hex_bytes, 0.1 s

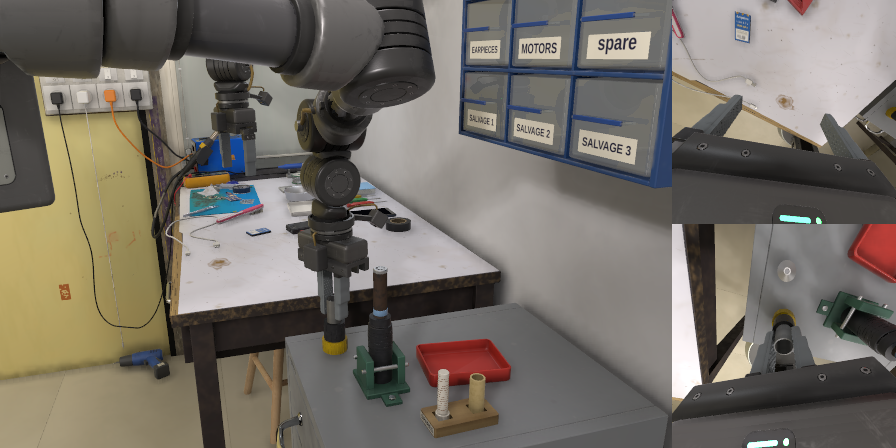R -15 385 808, 0 100 0, 69 0 -73, 22. L -213 222 1170, 0 100 0, 55 0 -83, 110. Base. Camera 460, -1 29 96, 100 3 0

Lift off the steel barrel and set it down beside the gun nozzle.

800801830800800800DE0800800800800800800000800800800
